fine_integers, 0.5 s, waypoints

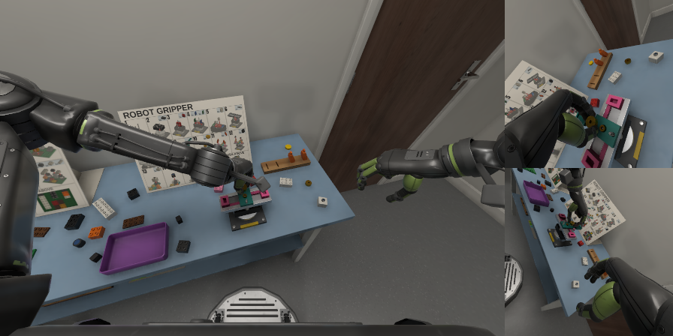R 343 -302 1042, 1 0 -100, 64 77 1, 48, tips 15 16 124, 24 78 125, 7 78 126, -10 40 66, -21 39 59. L 419 28 950, 0 2 -100, -93 38 0, 15, tips 16 -32 124, 24 -62 125, 6 -63 124, -10 -40 59, -21 -40 53. Base. Head 0 49. Camera 100 -2 1403, 66 0 -75, 0 -100 0
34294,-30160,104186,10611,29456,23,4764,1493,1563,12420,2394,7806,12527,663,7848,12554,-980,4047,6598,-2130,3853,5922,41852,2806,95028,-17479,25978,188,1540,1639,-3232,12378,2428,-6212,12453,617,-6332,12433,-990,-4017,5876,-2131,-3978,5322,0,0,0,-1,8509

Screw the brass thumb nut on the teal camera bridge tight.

34309,-30171,104163,10621,29458,15,4759,1487,1575,12421,2396,7788,12525,659,7831,12550,-983,4050,6615,-2062,3868,5882,41762,2881,95021,-8058,30372,41,52,1705,-5487,11491,2233,-5161,12081,599,-5364,12045,-991,-4118,5715,-2122,-4072,5164,-9,13,1,-17,8499
